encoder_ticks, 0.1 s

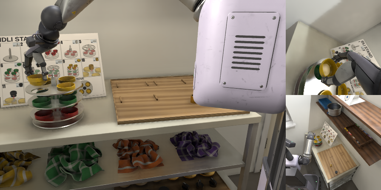R joints 131 10 19 85 107 29 -107, 628 -124 175, 0 0 -100, 97 -22 0, 55, tips 13 6 104, 20 74 105, 5 73 105, -8 34 52. Torso joints 797. Base. Camera 91 471 384, 28 -89 -35, -95 -30 0
3538,2159,2267,3011,3260,2378,831,55,13,6,104,20,74,105,5,73,105,-8,34,52,797,0,0,2048

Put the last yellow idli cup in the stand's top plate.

3524,2136,2245,3016,3233,2353,877,40,14,10,104,20,72,105,5,71,105,-8,34,52,797,0,0,2048
